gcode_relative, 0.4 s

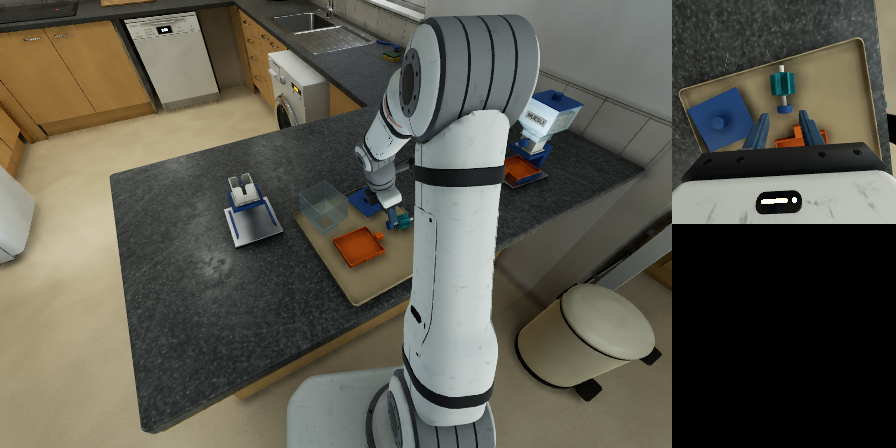R 546 -64 985, 7 -28 -96, -97 -24 0, 43. Camera 1 142 1568, 66 -7 -74, -11 -99 0

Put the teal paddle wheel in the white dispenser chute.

G91 G1 X1.2 Y-8.4 Z-36.2 A0.0 B-0.5 C-0.5 S42.6
